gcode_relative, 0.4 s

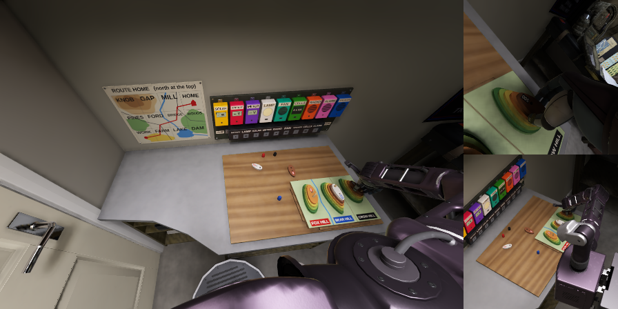R 267 -638 82, 0 0 -100, 4 -100 0, 22, tips 12 20 104, 18 55 106, 3 55 105, -11 49 103, -24 50 92. Base. Head -17 50. Camera 123 -27 680, 62 -19 -77, -29 -96 0

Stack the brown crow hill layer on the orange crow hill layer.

G91 G1 X-0.1 Y-0.3 Z-1.7 A0.0 B0.0 C0.0 S30.2
M100 (thumb) -0.1 -18.6 4.0
M100 (index) 0.5 12.2 2.2
M100 (middle) -0.3 9.3 1.9
M100 (ring) -0.2 6.3 0.4
M100 (little) -0.1 5.0 0.0
